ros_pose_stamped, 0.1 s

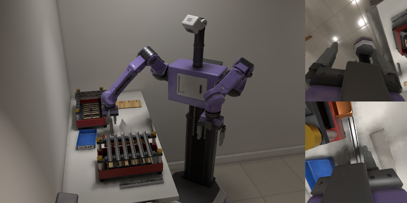R 426 -412 947, -21 -17 -96, -64 76 1, 37. L 602 302 1161, 0 0 -100, 0 -100 0, 94. Base. Camera 1759 678 1975, -76 -45 -46, -50 86 -1
right_pose: {position: {x: 0.4257, y: -0.4119, z: 0.9465}, orientation: {x: 0.340, y: -0.931, z: 0.043, w: 0.127}}
right_gripper: {position: 0.0366}
left_pose: {position: {x: 0.6024, y: 0.3022, z: 1.1606}, orientation: {x: 1.000, y: 0.000, z: -0.001, w: 0.000}}
left_gripper: {position: 0.0940}
base: {forward: 0.0000, left: 0.0000, turn_left: 0.000}

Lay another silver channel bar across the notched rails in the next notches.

right_pose: {position: {x: 0.4251, y: -0.4130, z: 0.9439}, orientation: {x: 0.341, y: -0.931, z: 0.044, w: 0.124}}
left_pose: {position: {x: 0.6012, y: 0.3012, z: 1.1617}, orientation: {x: 1.000, y: 0.000, z: 0.000, w: 0.000}}
base: {forward: -0.0001, left: 0.0000, turn_left: 0.000}
